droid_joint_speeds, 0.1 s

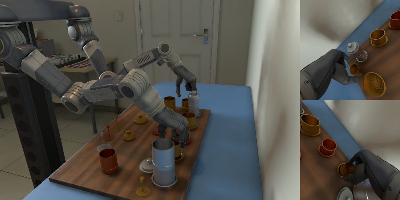R joints -17 49 36 64 -6 -75 -36, 659 -172 69, 0 0 -100, 94 34 0, 25, tips 15 17 124, 14 71 125, 7 43 68, -10 41 60, -21 40 54. L joints -18 43 37 80 -8 -82 -30, 615 212 91, 0 0 -100, -98 18 0, 37, tips 15 -11 125, 15 -82 126, 6 -44 74, -10 -40 66, -22 -39 59. Torso joints 570. Base. Camera 815 -765 458, -34 87 -36, 94 35 -5

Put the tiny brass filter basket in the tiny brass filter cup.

[0.01, -0.03, 0.01, -0.07, 0.02, 0.09, -0.02, 0.90, 0.000, 0.000, 0.000, 0.000, 0.000, 0.000, 0.000, 0.000, 0.000, 0.000, 0.000, 0.000, 0.000, 0.000, 0.000, 0.00, 0.00, 0.00, 0.00, 0.00, 0.00, 0.00, 0.61, 0.000, 0.000, 0.000, 0.000, 0.000, 0.000, 0.000, 0.000, 0.000, 0.000, 0.000, 0.000, 0.000, 0.000, 0.000, 0.000, 0.000, 0.000, 0.00]
